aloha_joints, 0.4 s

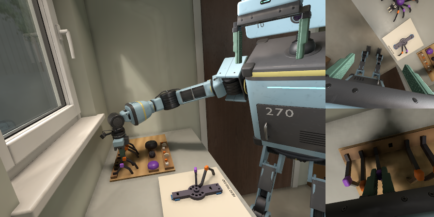R joints 79 67 -54 54 78 -84 25, 477 -663 825, 0 0 -100, -66 -75 0, 11. L joints 148 0 -74 65 -64 116 -104, 431 -33 1272, 0 0 -100, 0 -100 0, 110. Torso joints 418. Base. Camera 888 70 1290, -69 -68 -27, -67 73 -12
[2.583, -0.001, -1.300, 1.136, -1.121, 2.017, -1.821, 1.00, 1.387, 1.166, -0.951, 0.938, 1.365, -1.462, 0.430, 0.10, 0.418, 0.000, 0.000, 0.000]

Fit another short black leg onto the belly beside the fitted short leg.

[2.583, 0.000, -1.299, 1.137, -1.121, 2.017, -1.820, 1.00, 1.446, 1.203, -0.926, 0.997, 1.351, -1.557, 0.453, 0.05, 0.418, 0.000, 0.000, 0.000]
